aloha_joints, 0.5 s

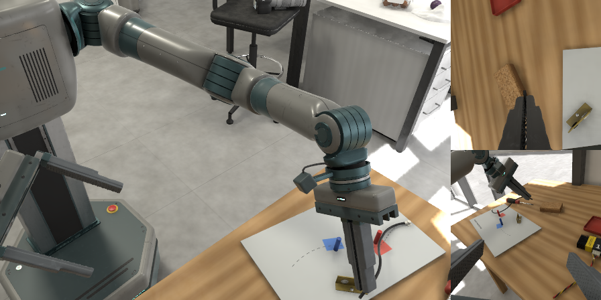R joints 47 29 -21 132 -126 86 38, 620 -91 238, 64 62 -45, 54 -79 -31, 128. L joints 81 15 -52 41 61 -71 -83, 948 186 135, 51 -25 -82, -83 11 -55, 3. Torso joints 607. Camera 1020 -217 710, -54 54 -65, 71 71 0
[1.418, 0.266, -0.909, 0.715, 1.068, -1.234, -1.442, 0.02, 0.821, 0.498, -0.374, 2.304, -2.195, 1.505, 0.665, 1.00, 0.607]

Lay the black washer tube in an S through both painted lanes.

[1.466, 0.302, -0.877, 0.672, 1.189, -1.534, -1.500, 0.00, 0.821, 0.498, -0.374, 2.304, -2.195, 1.505, 0.665, 1.00, 0.607]
